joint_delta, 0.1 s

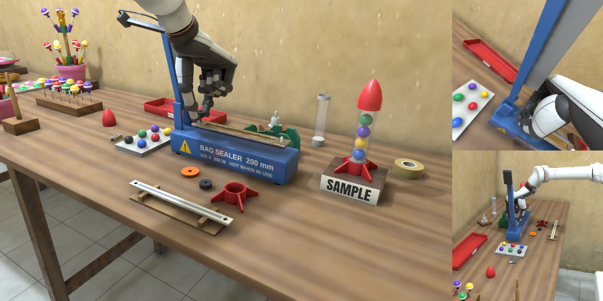R joints 25 9 92 4 53 -45, 653 -197 115, 0 0 -100, 100 -5 0, 10, tips 22 43 176, 22 85 178, 9 64 89, -15 61 79, -31 60 72. Torso joints 262. Base. Camera 59 -600 344, 79 45 -42, 49 -87 0

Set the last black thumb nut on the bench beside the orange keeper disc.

R500497493494512500490t501510498i502491498m500500500r500500500l501500500 B500500500
